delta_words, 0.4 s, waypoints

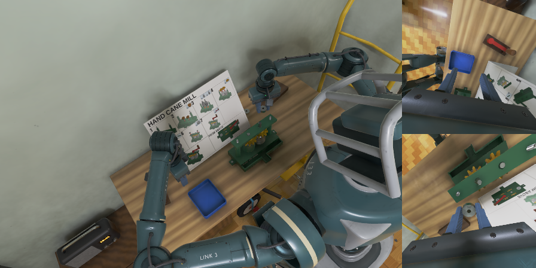R 137 871 704, 0 100 0, -96 0 -28, 29. L -183 797 387, 0 100 -1, -60 0 80, 52. Base. Camera 1053, -11 82 56, 99 14 0

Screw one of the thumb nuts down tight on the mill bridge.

R left 55 up 5 near 61 ccw 32 close 29 L right 0 tipaway 0
